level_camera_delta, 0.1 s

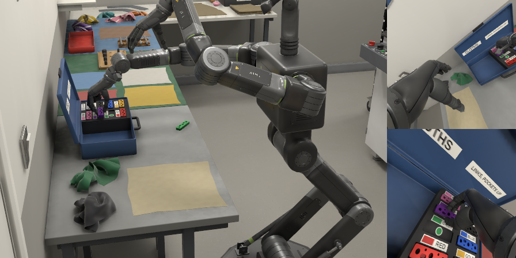R -404 873 1983, 1 100 0, -98 1 -19, 17, tips 15 28 124, 24 59 126, 6 60 125, -10 44 56, -22 42 50. L -162 526 1728, 0 100 0, 98 0 20, 96, tips 15 12 123, 21 -106 124, 4 -106 125, -13 -107 122, -28 -104 102. Base. Camera 1808, 0 44 90, 100 1 0

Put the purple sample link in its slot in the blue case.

R500507500500501500485t503520494i498489496m499493496r500499500l501499501 L500500500 B500500500
